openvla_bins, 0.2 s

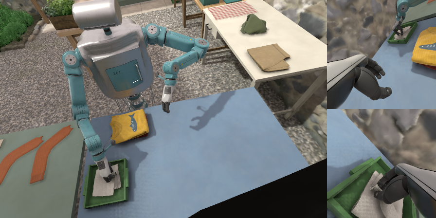R -286 365 894, 13 62 77, 25 73 -63, 5, tips 15 35 124, 22 55 125, 4 55 125. L 24 -12 929, 11 63 77, 22 -77 60, 36, tips 15 -21 124, 21 -72 125, 4 -73 125. Base. Camera 938, -12 -59 -80

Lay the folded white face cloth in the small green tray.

128 125 124 123 128 126 0 128 128 128 128 128 128 128 128 128 128 128 128 128 128 128 96 128 128 128 128 128 128 128 128 128 128 128 128
